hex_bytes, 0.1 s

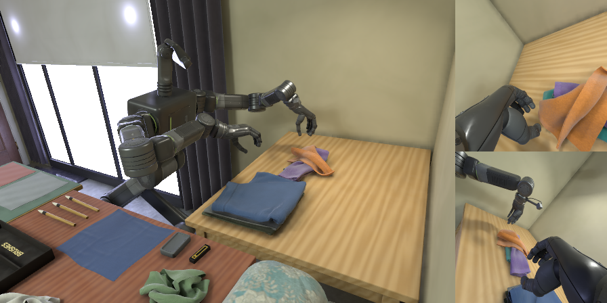R 57 476 1137, 45 88 15, 84 -47 28, 36, tips 15 21 124, 21 72 125, 4 73 125, -12 73 121, -27 76 109. L 321 519 1354, -8 100 -1, -99 -8 -13, 32, tips 15 -23 124, 21 -70 125, 4 -70 126, -12 -71 121, -28 -73 110. Base. Camera 1413, -3 40 92, 100 7 0

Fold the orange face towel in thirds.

8008008008008008009EB80080080080080080080080080080080080080080080081B85B84B837809717AB6800800800800800800800800800800800800800800800800800800
